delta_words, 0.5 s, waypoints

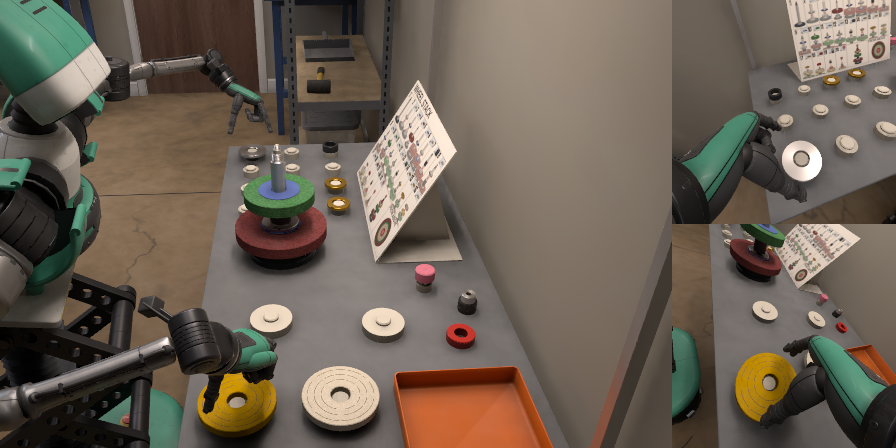R -152 716 683, -14 98 11, 58 0 82, 96, tips 15 -12 123, 23 105 125, 6 106 125, -10 40 66, -21 39 60. L -242 717 1647, 4 87 -48, -100 0 -8, 68, tips 15 9 124, 15 -104 124, 7 -44 74, -10 -40 66, -22 -39 60. Base. Camera 1574, 0 53 85, 100 0 0

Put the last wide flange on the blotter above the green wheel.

R right 0t501500500i500501500m500500500r500500500l500500500 L right 6 down 52 near 25 tipaway 0 open 1t500500500i500500501m500500500r500500500l500500500 B500500500
